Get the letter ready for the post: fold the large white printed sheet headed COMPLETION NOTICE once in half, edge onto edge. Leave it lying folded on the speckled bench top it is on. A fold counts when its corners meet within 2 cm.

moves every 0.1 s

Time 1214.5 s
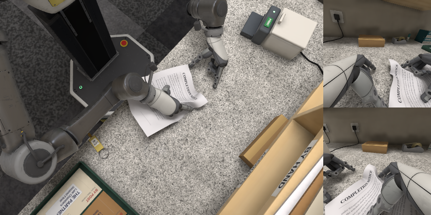C577 R509730316540583539568502426071t509492633i516610635m506547581r489544571e412660258 L531728338456576453425497566071t509509633i516389635m507453580r489457572e540668464

hold
hold
hold
hold
R498494502494500496500t500499500 L502492507502500497500
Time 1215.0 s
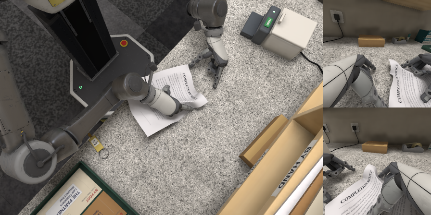C577 R509730316540583538568501426071t509491633i516610635m506547581r489544571e412660258 L531728338456577453425497566071t509509633i516389635m507453580r489457572e540668464

R497490504487500491500t500504500i500499500e501510506 L504485513505500495500
R496490506484500490500t501507501i500496501e502513508 L505482516507500493500
R496493505486501491500t502510501i500493500e502513509 L505483516507500493500
R495496504490501494500t502510500i500494499 L505483515506500494500
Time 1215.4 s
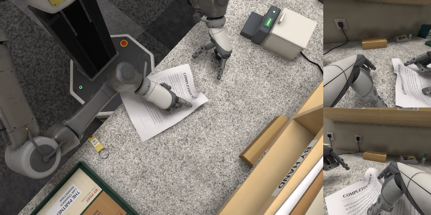C577 R508726317551583521566478428058t510500634i516601637m506547581r489544571e412665261 L533721345464584460424498565071t509509633i516389635m507453580r489457572e545659466

R495499504494501497500t501504500i500494499 L504483515506500494500
R495500504496500498500t501503500i500499499 L504483515507501494500
R495499505497500499500t500502500i500497500 L504484514507501494500
R495499505496501499500t500504500m500500499 L503489508
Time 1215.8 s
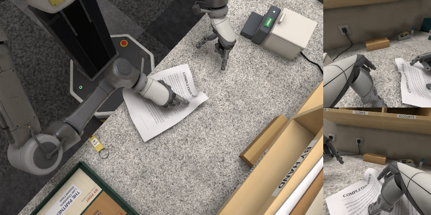C577 R507726319553583516565472429051t511505634i516597636m506547581r489544571e412667263 L536715351471590468425499566071t509509633i517389635m507453580r489457572e549650468

R495499504496501499500t500501500i500499500 L500495503
R495500504496500499500t500501500i500498500
R496500503497500499500t500506500i500494500m500500499r500500499
R497500502497501499500t500500499i500499500m500500501r500499500
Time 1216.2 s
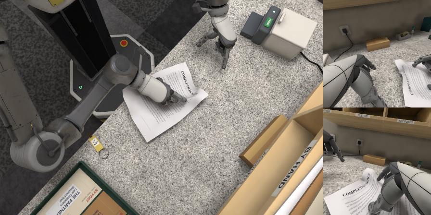C577 R505726320554583511564467430044t512509634i516592636m506547579r489544571e412669264 L536714351471590469425498566071t509509633i517389635m507453580r489457572e549648469

R498500501498501500500t500499500i500500499m500500501
R499500500502500504500t500501500i500499500e506494497
R500500500505500509500t500506500i500493500m500500498r500501499 Le502498497
R501502499508500513500t500501500i500499500m501500500r500501500
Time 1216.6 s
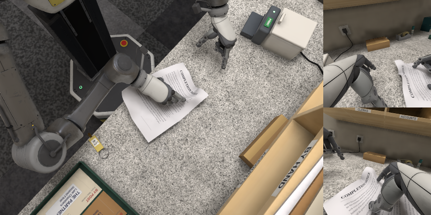C577 R505727320547587514566475429040t512512634i516590635m507547579r489544571e414668264 L536714351471590469425498566071t509509633i517389635m507453580r489457572e549648468

R502504498509501515500t500499500m500500501
R502507498510501516500i500503500m500500501r500500501
R502507498509501515500t500498500e513483493
R500504499506500510500
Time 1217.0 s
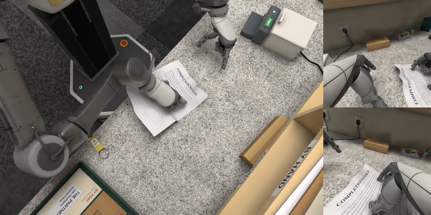C577 R506730320528593526568500427043t512511634i516593635m507547580r489544572e418662261 L536714351471590469425498566071t509509633i517389635m507453580r489457572e550648468

Rt500498500
hold
Rt500497500i500499500
hold
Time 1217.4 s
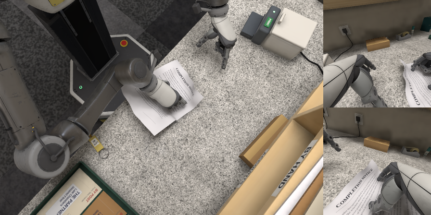C577 R505730320526593527568502427043t512510634i516592635m507547580r489544572e419661261 L536714351471590469425498566071t509509633i517389635m507453580r489457572e549648468

hold
R499500500
R502500500500498500500
R507500500500494500500
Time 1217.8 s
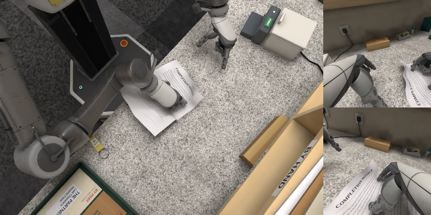C577 R506730320526593527569502428044t512509634i516592635m507547580r489544572e420660261 L536714351471590469425498566071t509509633i517389635m507453580r489457572e549648468

R511500500500490499500
R513500500500488499500i500501500
R513500500500488500500t500501501
R513500500500488500500e511486496
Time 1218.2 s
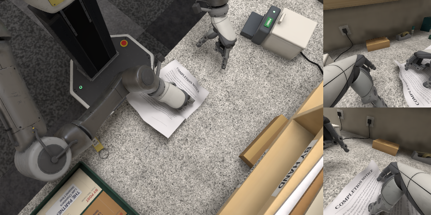C577 R512730320520593531581502441047t511506634i516592635m507547580r489544572e422656259 L536714351471590469425498566071t509509633i517389635m507453580r489457572e549648468

R513500500500488499500t500501500i500499500e511486497
R513500501500488499500t500506500i500494500m500500499r500500499
R513500501500488499500t501511500i501490500m500500496r500500497
R513500501500487500500t501514500i501489500
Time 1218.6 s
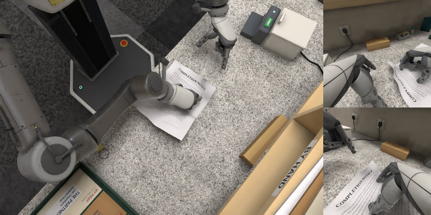C577 R517730321515593534590502456040t512510634i517584635m507547578r489544570e427650258 L536714351471590469425498566071t509509633i517389635m507453580r489457572e549648468

R513500501500487500500t500511500m500500497r500500497
R513500501500487499500m500500497r500500497
R510501501500489499500m500500497r500500497
Rt500504500i499499500m500500497r500500497
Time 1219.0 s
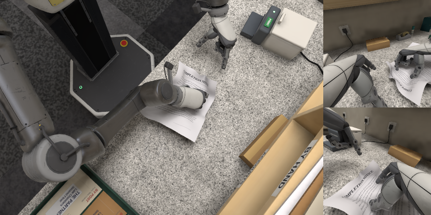C577 R522730321509593536596502472034t513514634i517581635m507547574r489544566e432646258 L536714351471590469425498566071t509509633i517389635m507453580r489457572e549648468

R500501500r500501498
Rm500500501r500501500
Rm500500502r500500502
Rt500503500m500500503r500499503
hold
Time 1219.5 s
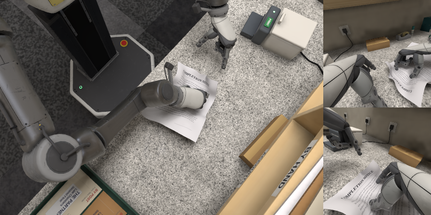C577 R522730321509593536596502472034t513514634i516581635m507547575r489544567e432645258 L536714351471590469425498566071t509509633i517389635m507453580r489457572e549648468

Rm500500502r500500502
Rt500502500
Ri500499500m500500501
Rm500500501r500500501
hold
Rm500500501
hold
hold
hold
hold
Rr500500501
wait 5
R499500500
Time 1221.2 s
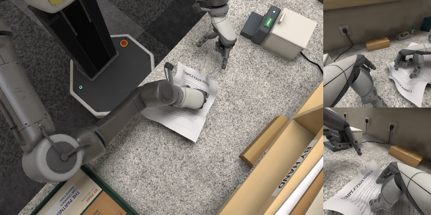C577 R522730321509593536596502472034t513514634i517581635m507547578r489544570e432645258 L536714351471590469425498566071t509509633i517389635m507453580r489457572e549648468

R499496500
R498491501
R498486501e504488497
R498483500t500501500i500504500m500500502r500499501
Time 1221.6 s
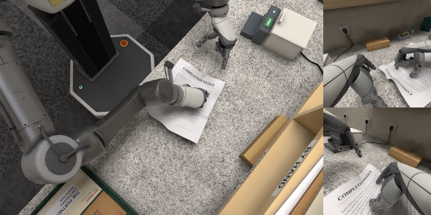C577 R522727322509593536596501472032t513516634i516581635m507547578r489544570e433643257 L536714351471590469425498566071t509509633i517389635m507453580r489457572e549648468

R499482500t500498500i500507500
R499481500t499494500i500510500r500500501
R499477501i500508500
R499473500e504476495
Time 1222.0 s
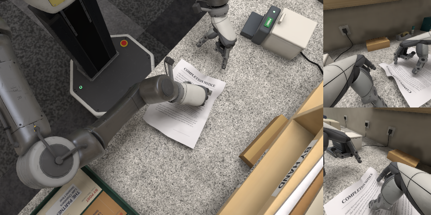C577 R522719322509593536596501472041t512511634i516591636m507547580r489543571e433636255 L536714351471590469425498566071t509509633i517389635m507453580r489457572e550648468

R498468500e504470494
R498464500e503467494
R499462500e502467495
R499463500e503467497
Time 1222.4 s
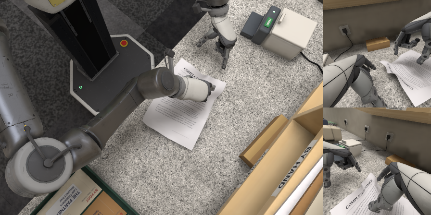C577 R522705321509593536596501472044t512510634i516592636m507547580r489544571e434623253 L536714351471590469425498566071t509509633i517389635m507453580r489457572e550648468

R499467501
R499474500t500496500i500503500
R498482500500499500500t499493500i500507500
R497490499499497500500t499490500i500509500
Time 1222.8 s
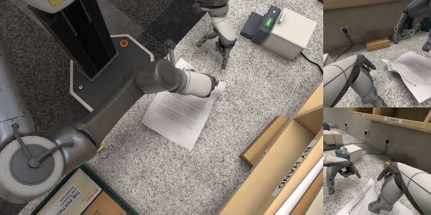C577 R522693322509593536596501472049t511506634i516596636m507547580r489544571e434614252 L536714351471590469425498566071t509509633i517389635m507453580r489457572e549648468

R493495497498496500500t498489499i500510500
R490496494498495500500t498489499i500510499
R485496492498495500500i500507499
R480497490498495500500
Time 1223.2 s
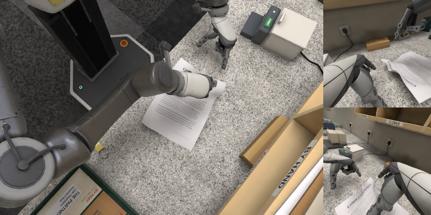C577 R519692319507594534598501479069t509493634i516609635m507547580r489544571e431610250 L536714351471590469425498566071t509509633i517389635m507453580r489457572e549648468

R475498487498494500500t500499500e480486492
R472498484498494501500e476487492
R469498482498495501500e471488491
R465498481498495500500e466488491
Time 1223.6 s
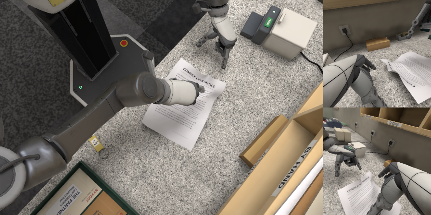C577 R508691313504595531599501486071t509492633i516610635m507547580r489544571e421605247 L536715351471590469425498566071t509509633i517389635m507453580r489457572e549648468

R462498478498494500500
R460498477498494501500
R457498476498495501500
R456499475498495501500
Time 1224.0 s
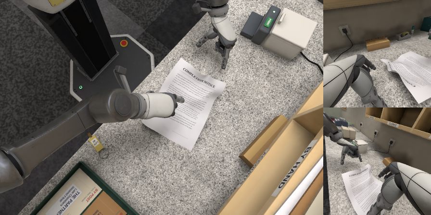C577 R491690303502596528600500494071t509492633i516610635m507547580r489544571e402600244 L536714351471590469425498566071t509509633i517389635m507453580r489457572e549648468

R453500474498494501500
R455499475498494500500
R471499484
R489500494
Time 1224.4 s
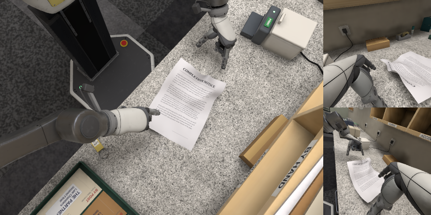C577 R474690293500597526600499501071t509492633i516610635m507547580r489544571e383595244 L536714351471590469425498566071t509509633i517389635m507453580r489457572e549648468

hold
hold
L500500501
hold
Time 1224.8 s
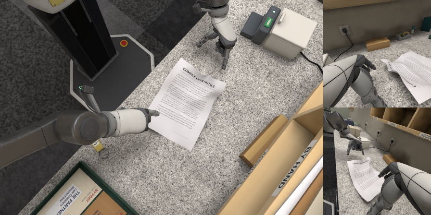C577 R475691293499597526600500501071t509492633i516610635m507547580r489544571e384595244 L536715351471590469425498566071t509509633i517389635m507453580r489457572e550648468

hold
hold
hold
hold
hold
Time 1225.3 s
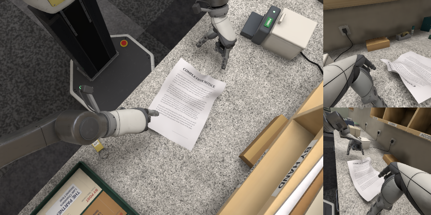C577 R474691293499597526600500501071t509492633i516610635m507547580r489544571e384595244 L536715351471590469425498566071t509509633i517389635m507453580r489457572e549648468

hold
hold
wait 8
R506506486505504500500 L492484493499495501500
R513513472510507500500 L484470486497490502500
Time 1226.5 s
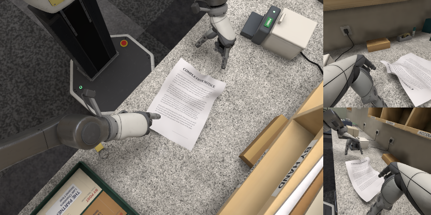C577 R476692289500595530600501498071t509492633i516610635m507547580r489544571e384596244 L534710349471590466422498562071t509509633i516389635m507453580r489457572e550648467

R515517466513508499500 L480468481497488502500
R514517469513509499500 L480475480497489502500e502518475
R512517473513509499500 L480483479496490502500e500521471
R511518478512509499500 L479492478496492503500
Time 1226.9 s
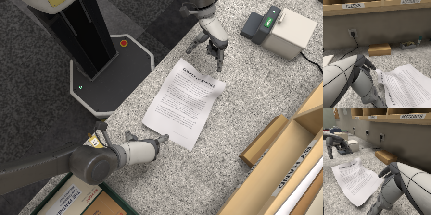C577 R483700277506587548599502486071t509492633i516610635m507547580r489544571e385603243 L526701340474587457413498549071t509509633i517389635m507453580r489457572e550656458

R509519484511510499500 L479501474496495503500
R507520489511510498500 L480507469496497502500
R505520492509511497500 L482512466496498502500e490526465
R505521495507511497500 L483514464496499502500e490523466
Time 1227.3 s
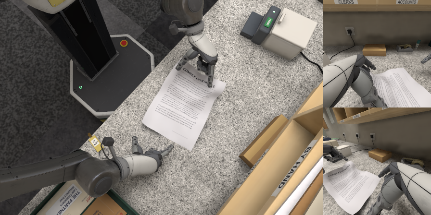C577 R487708273515579559596503472071t509492633i516610635m507547580r489544571e384616243 L519705326473583452411498545071t509509633i517389635m507453580r489457572e546668444

R504522497506511498500 L485516466496499502500e487523469
R504523498506511497500 L487518470496499502500e485522475
R504523500506512497500 L490519477496499502500e485519483
R503524502506512497500 L493518484496499502500e487516490
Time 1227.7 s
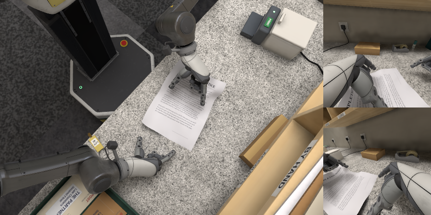C577 R489718271528572563590503457071t509492633i516610635m507547580r489544571e377634247 L513712313471580447410497544071t509509633i517389635m507453580r489457572e540677433

R504525504506512497500 L495519491e489513494
R504524505506511497500 L495520494e490511496
R502515504504507498500 L497521496e490509497
L497521496e491509497
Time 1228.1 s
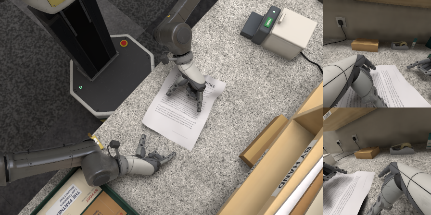C577 R490726272537566565585504447071t509492633i516610635m507547580r489544571e372652254 L512721310471579446410497544071t509509633i517389635m507453580r489457572e536682431

L498519498e492508498
L499516500e493507500
R500499502 L500513501e495505500
L499511501e496503500
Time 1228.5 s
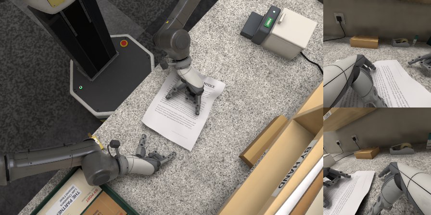C577 R490726273538567564585504447071t509492633i516610635m507547580r489544571e371653254 L511728309471579446410497544071t509509633i517389635m507453580r489457572e533685431

L500509502
L500506501
hold
L500501502
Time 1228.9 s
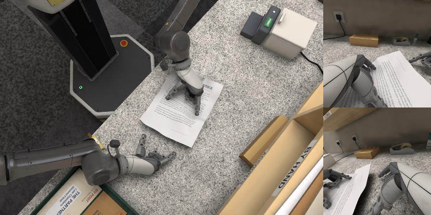C577 R490726273538567564585504447071t509492633i516610635m507547580r489544571e371653254 L511730309471579446410497544071t509509633i517389635m507453580r489457572e532686431

hold
hold
hold
hold
R501498502 Lt500499500i499500500
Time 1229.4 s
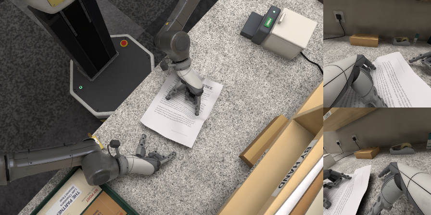C577 R490726273538567564585504447071t509492633i516610635m507547580r489544571e371653254 L511730309470579446410497544071t509509633i517389635m507453580r489457572e532686431

hold
R501499502
hold
Lt500498500
hold
Lt500496501i499501500
